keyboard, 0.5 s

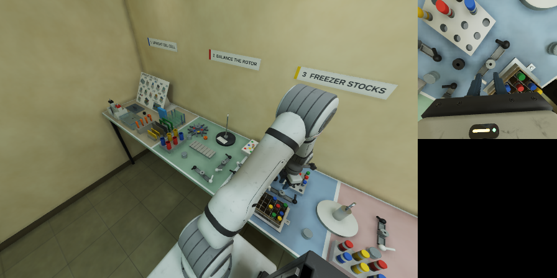R 383 707 438, -1 100 0, 11 0 -99, 27. Base. Camera 1581, 0 67 74, 100 0 0

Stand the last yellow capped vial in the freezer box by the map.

> d75 w86
